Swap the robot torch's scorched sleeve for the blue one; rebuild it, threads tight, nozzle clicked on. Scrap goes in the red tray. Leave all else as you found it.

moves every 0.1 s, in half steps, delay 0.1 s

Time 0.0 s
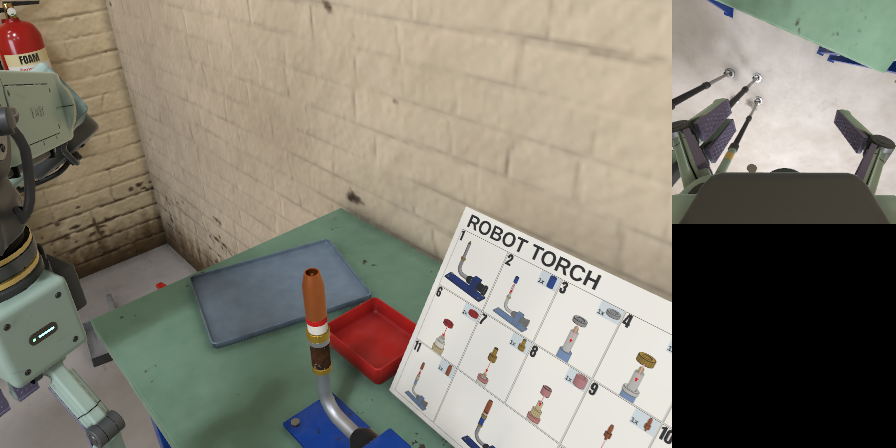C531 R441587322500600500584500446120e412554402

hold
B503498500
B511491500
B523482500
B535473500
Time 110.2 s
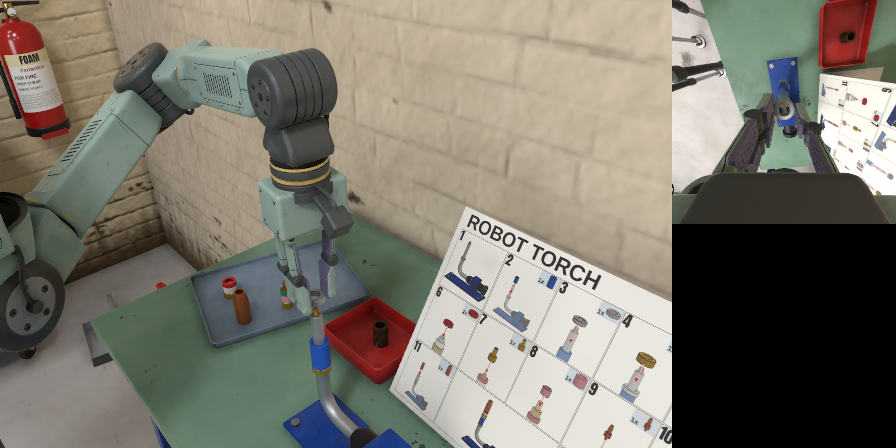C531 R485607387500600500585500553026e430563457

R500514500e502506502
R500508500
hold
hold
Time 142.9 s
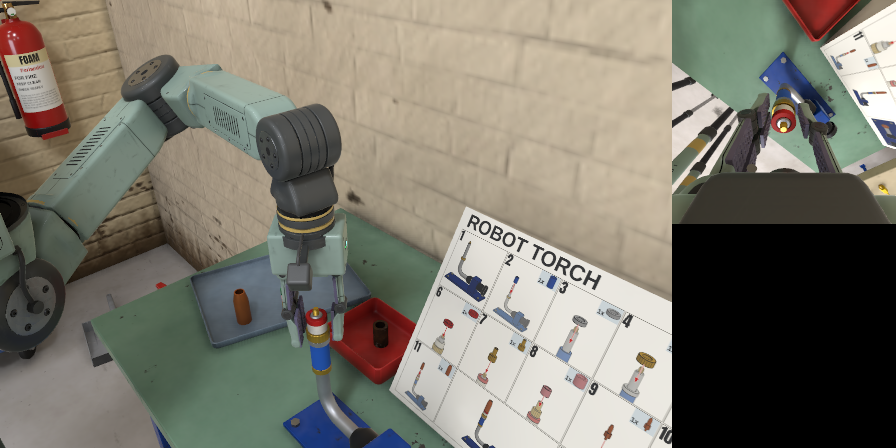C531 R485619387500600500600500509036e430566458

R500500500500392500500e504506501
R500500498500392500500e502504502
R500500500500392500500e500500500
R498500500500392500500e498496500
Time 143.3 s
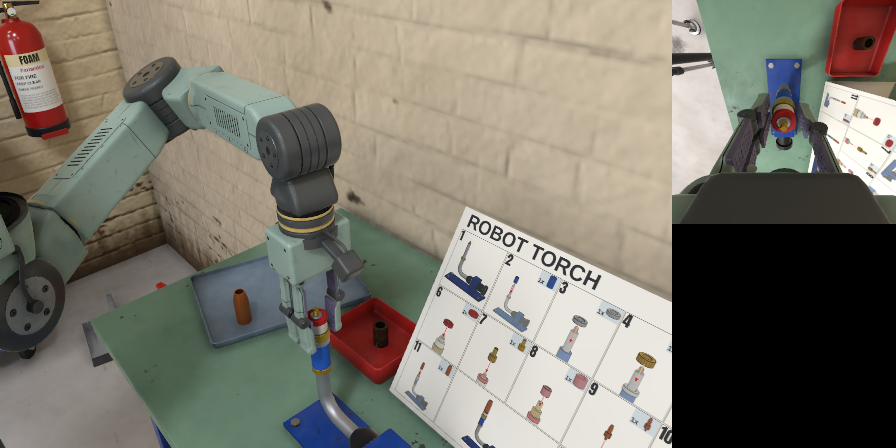C531 R485619387500600500565500576036e430567459

R500500500500396500500e500500500
R500500500500392500500e498498500
R500500500500392500500e504508501
R500500500500394500500e498498500
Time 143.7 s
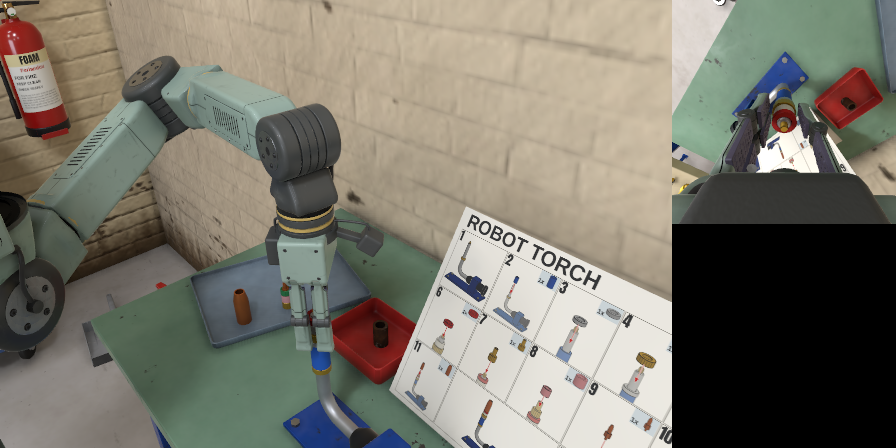C531 R485619387500600500495500600036e430567459

R500500500500392500500e502504500
R500500502500408500482e500498498
R500500500500442500500
R500500500500476500500
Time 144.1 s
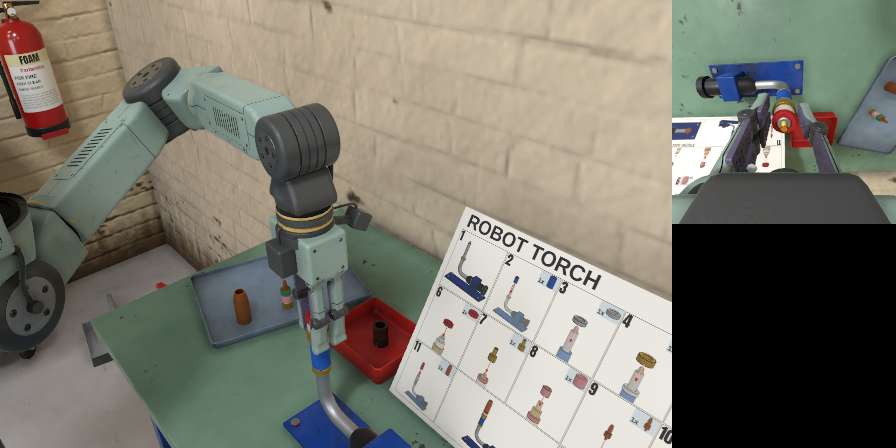C531 R485619387500600500432500574034e430566459

hold
R500500500500518500500
R500500500500558500500
R500500500500592500500
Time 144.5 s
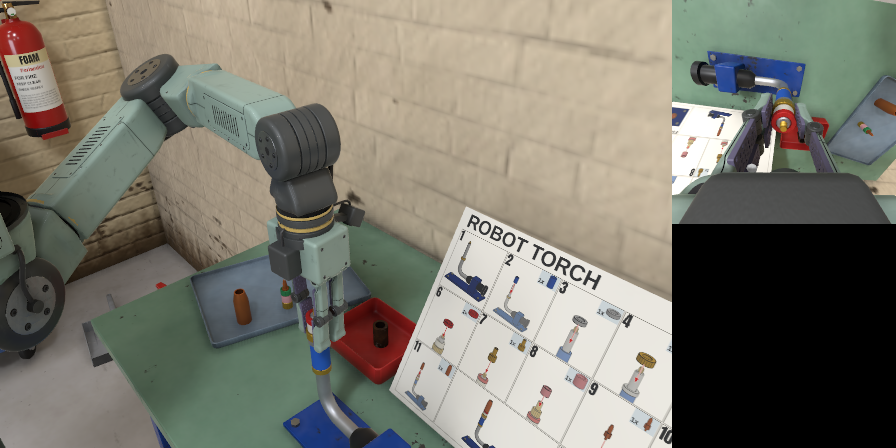C531 R485619387500600500435500576028e431568459

R500500498500606500500e525552505
R500500498500610500500
R500500500500608500500e508518502
R500500500500606500500e500500500
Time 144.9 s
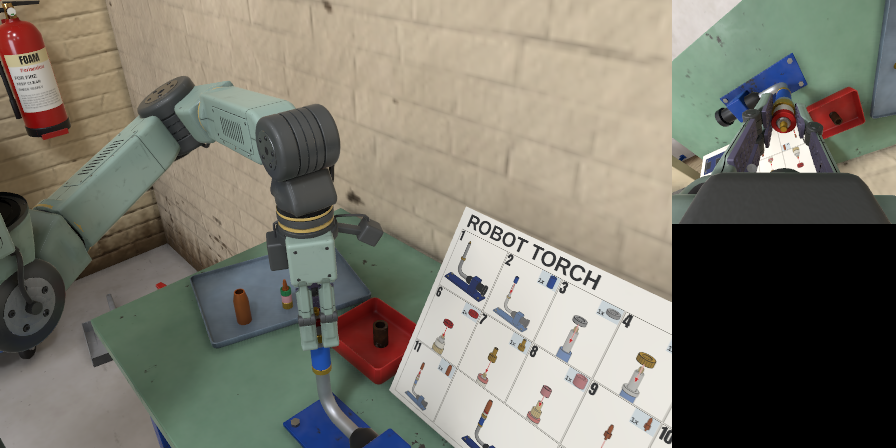C531 R485619387500600500505500600028e434576460

R500500500500606500500e496490499
R498500500500606500500e500500500
R498500500500608500500e498494498
R498500500500610500500
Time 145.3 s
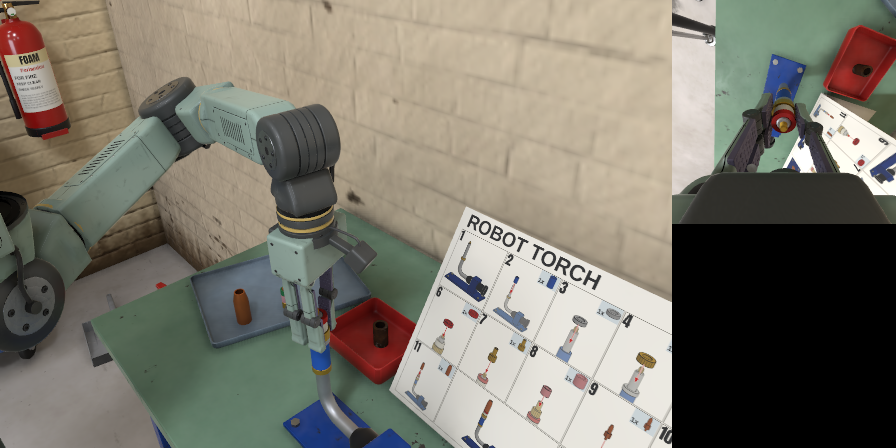C531 R485619387500600500572500569028e434575460

R498500500500608500500e500500500
R500500500500606500500e502504500
R500500500500608500500e496490499
R500500500500608500500e500502500
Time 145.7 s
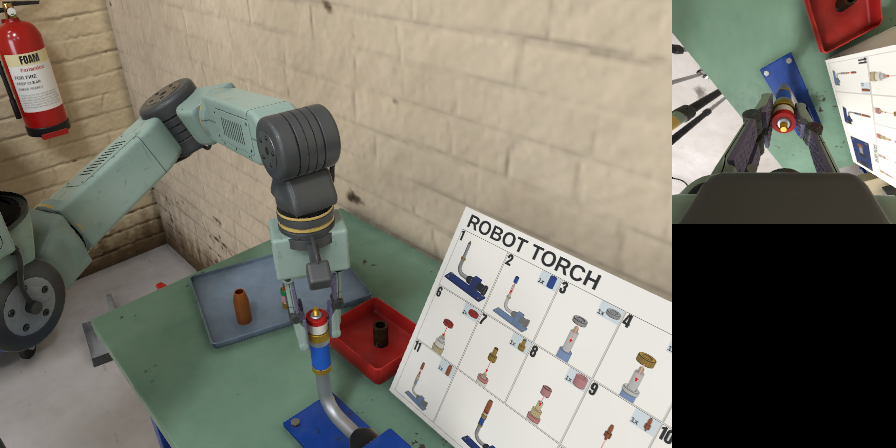C531 R485619387500600500600500500028e434576460

R500500500500608500500e496492499
R500500500500600500500e502504500
R500500500500582500500e504508501
R500500500500566500500e498494500
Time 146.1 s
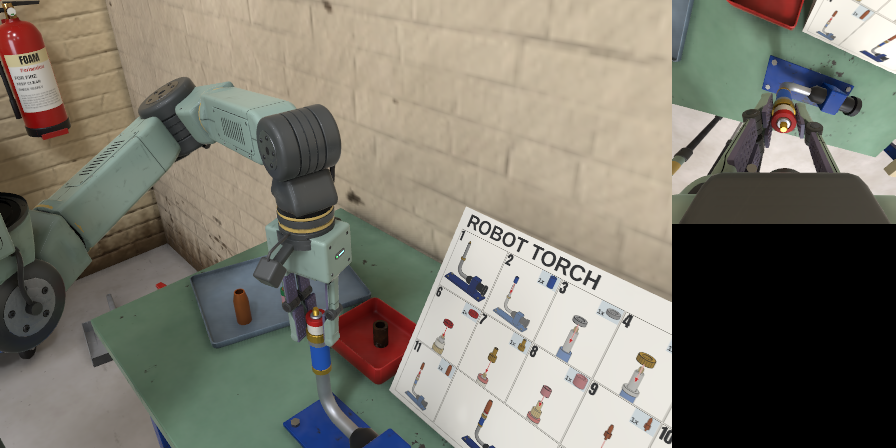C531 R485619387500600500575500434028e434576460

R500500500500562500500e496490499
R500500500500560500500
R500500500500560500500
R500500500500552500500e502504500
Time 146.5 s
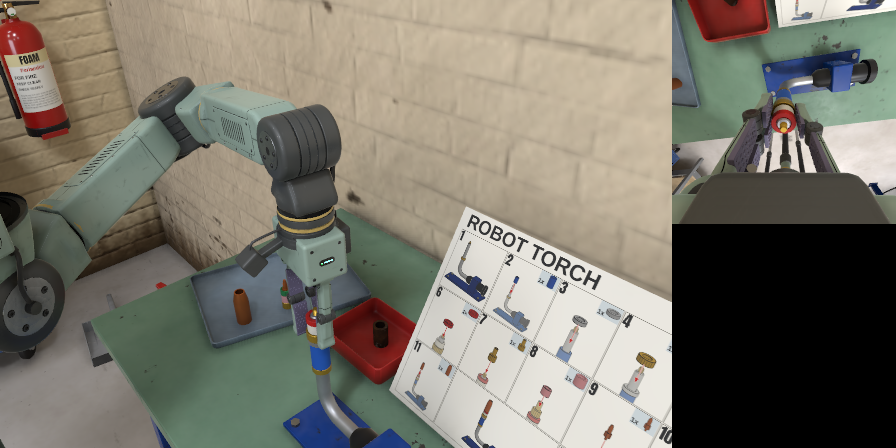C531 R485619387500600500540500408028e435577460

R500500500500530500500
hold
hold
R500500500500502498518
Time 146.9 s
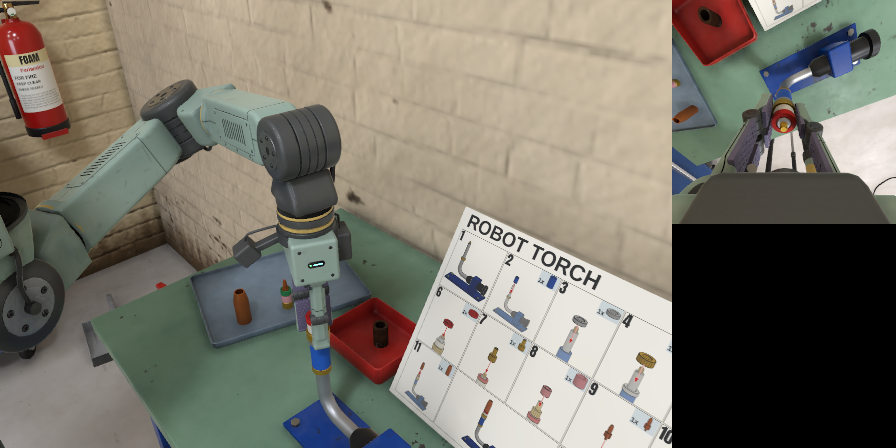C531 R485619387499600500523500403028e435576460

hold
hold
hold
hold
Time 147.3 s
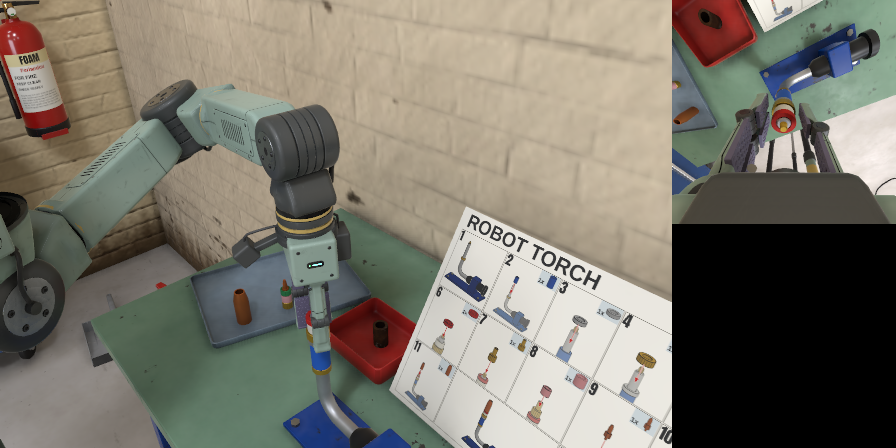C531 R485619387500600500522500403046e434576460

hold
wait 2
R500486500500490500500
R500472500500480500500
R500454500500470500500
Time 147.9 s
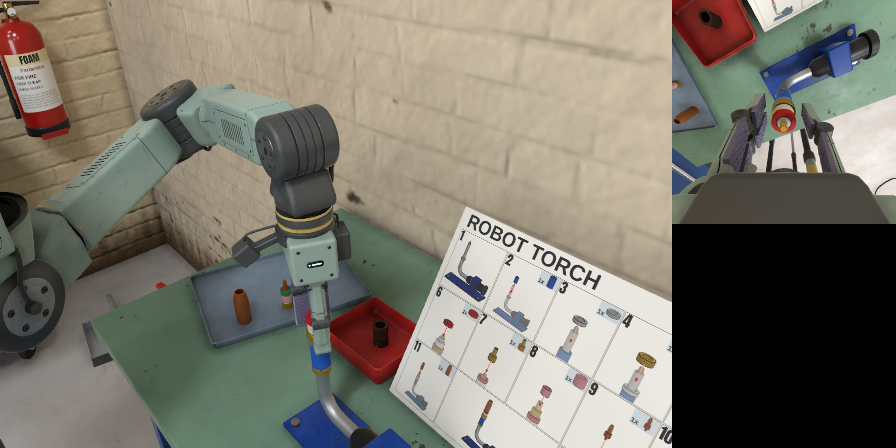C531 R485618387500600500527500404046e434574459

R500446502500464500500
R499444504500460500500
R498454508500460502492
R496470520500460502500
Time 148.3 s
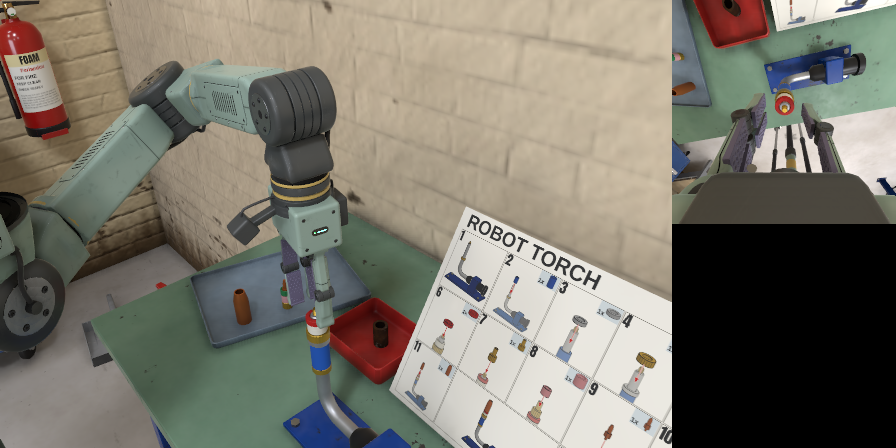C531 R485606388500600500554500416045e431566458

R490484535500460500500
R484496554500460500500
R481502568500460500500
R479512579500462500500e427504527
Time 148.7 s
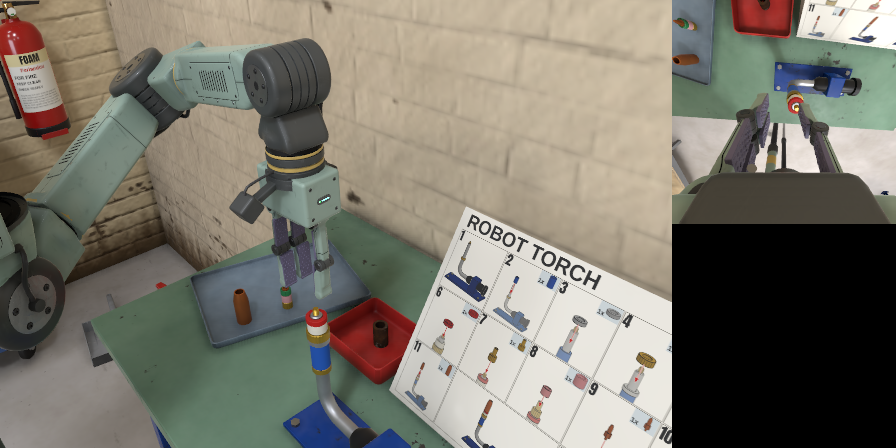C531 R483604396500600500573500431038e421564461

R478522585500460500500
R476532585500460500500
R478540583500460500500
R478544581502462500500
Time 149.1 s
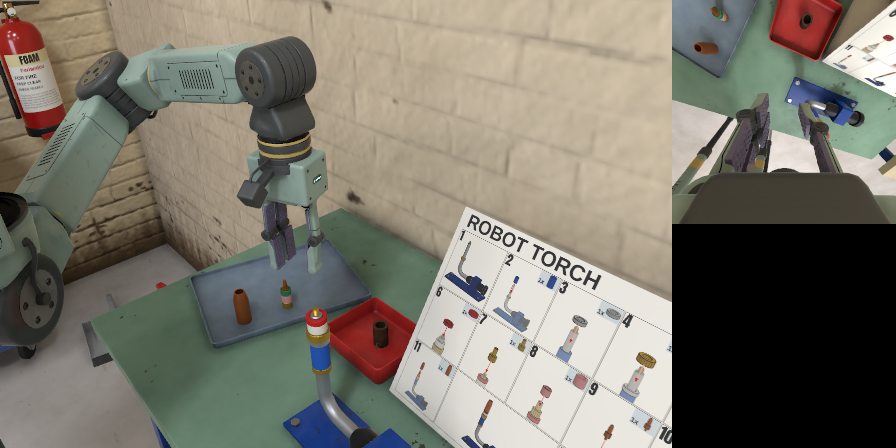C531 R478609413500600499589499455038e405567467

R479544579502462500500
R477546579500460500500
R477546579500460500500
R476544581502462500500
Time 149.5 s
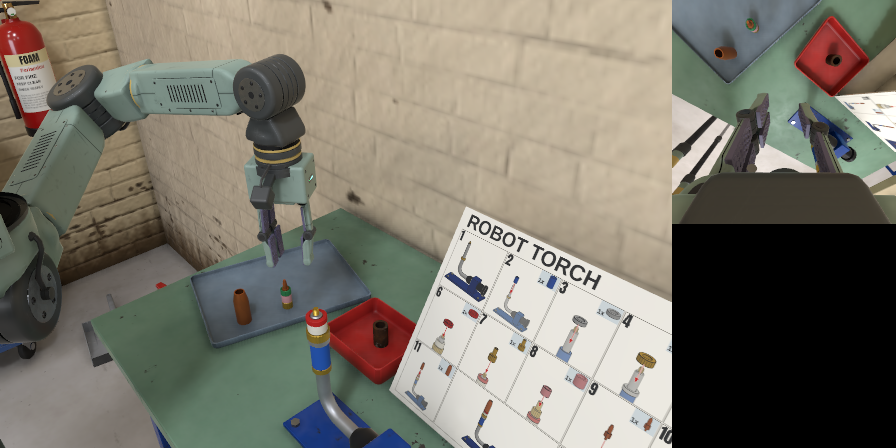C531 R473619430500600499598499482038e391573470

R478544581502460500500
R479546579500460500500
R479548577500460500500
R481554568502460500500
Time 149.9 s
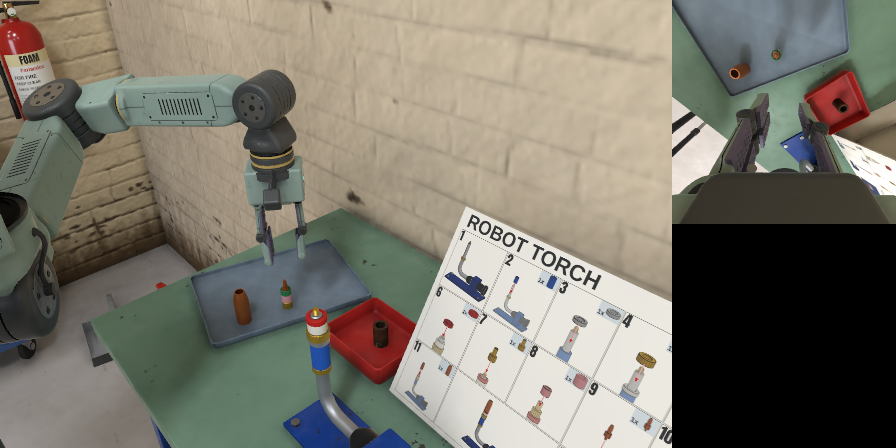C531 R469628446500600499600500510038e381577470

R484560556502460500500
R488562536500460500500
R493556521500462500500
R498540508502474500500
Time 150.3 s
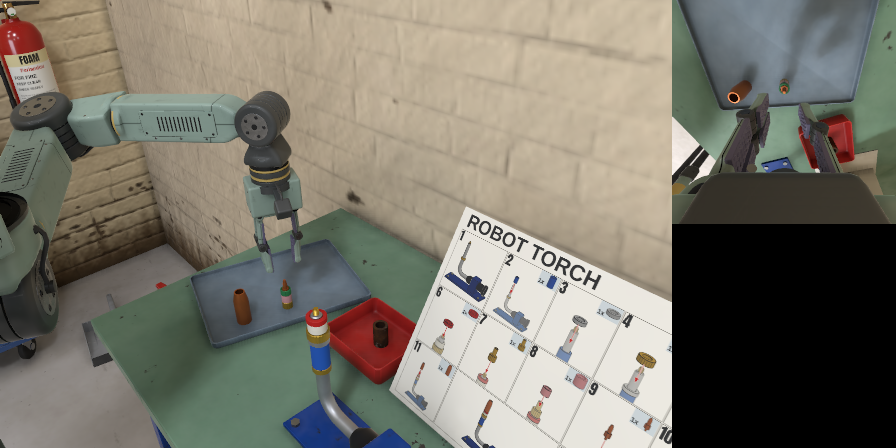C531 R466641457500600499592500538038e376582471

R500522502502486500500
R500510500
R500506500
hold
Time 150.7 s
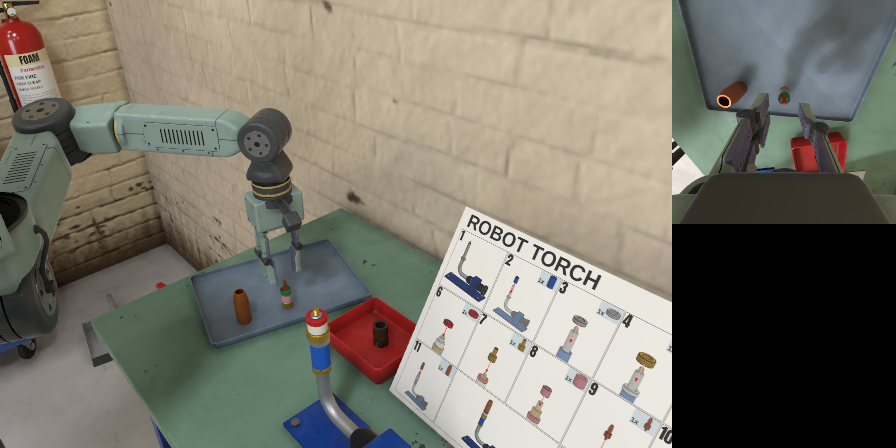C531 R466645457500600500588500547038e377583471

hold
hold
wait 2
R500516500
R500534500
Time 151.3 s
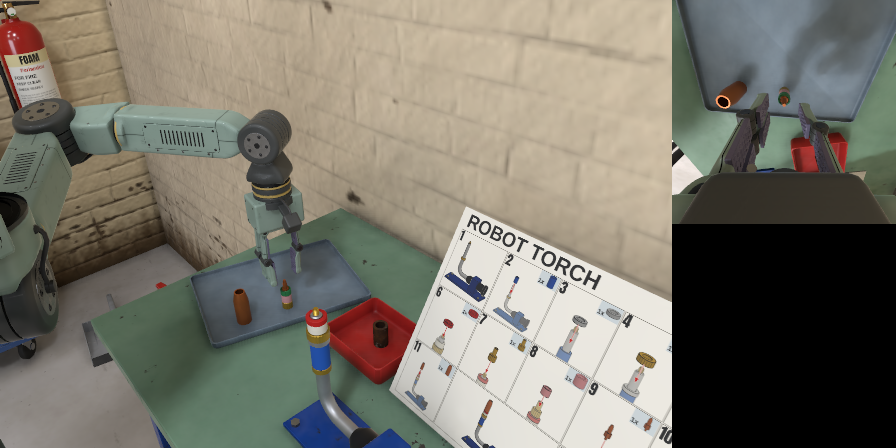C531 R466646457500600500588500547038e377583471

R500550500
R500556500
R500554500
R500548500
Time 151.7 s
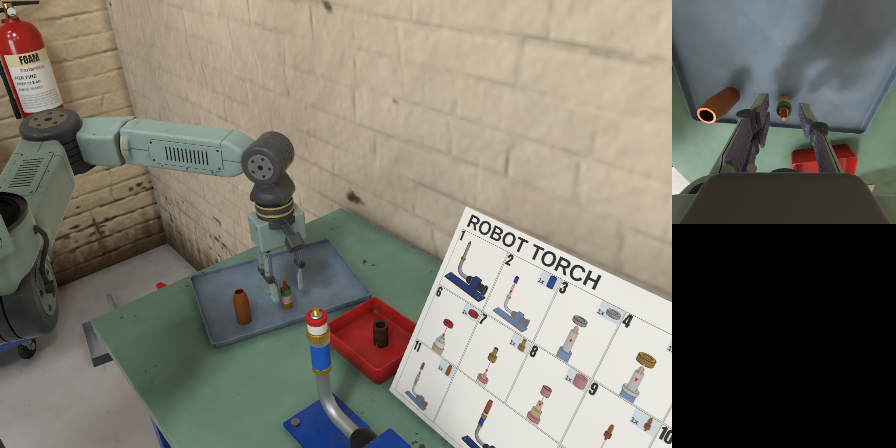C531 R466657457499600500588501547038e377588472

R502534500
R500522500
R500510500
hold
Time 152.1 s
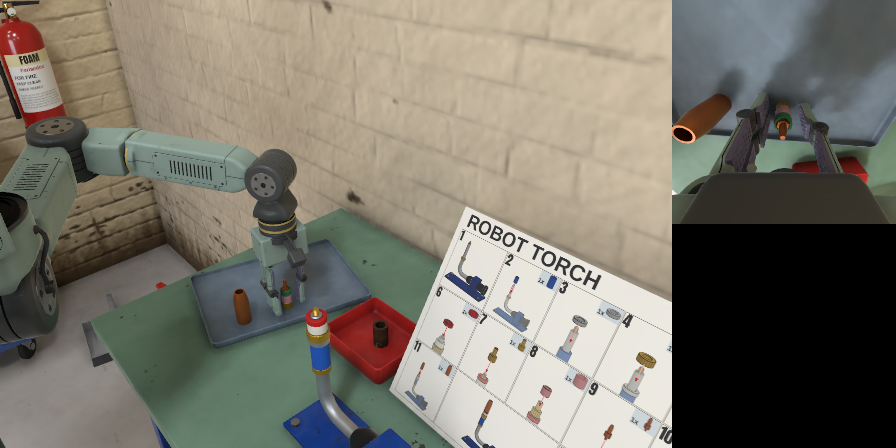C531 R466662457500600500588500547038e377591472

hold
R500498500500500500471
hold
hold
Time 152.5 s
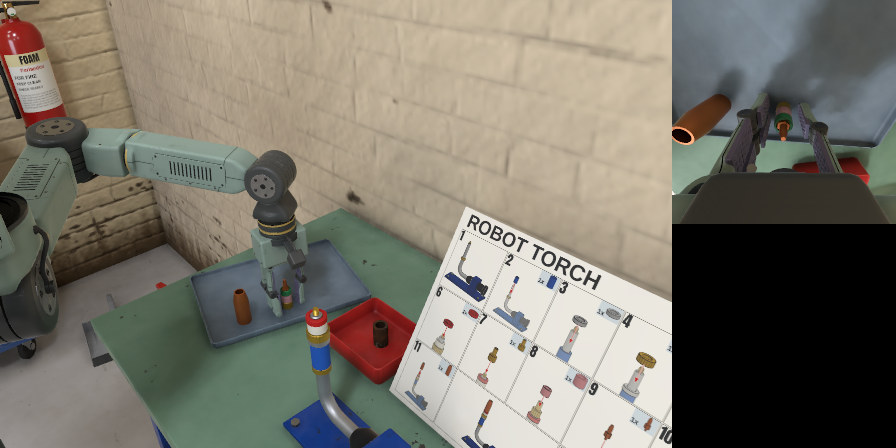C531 R466662457500600500588500547031e377591472

hold
hold
hold
hold
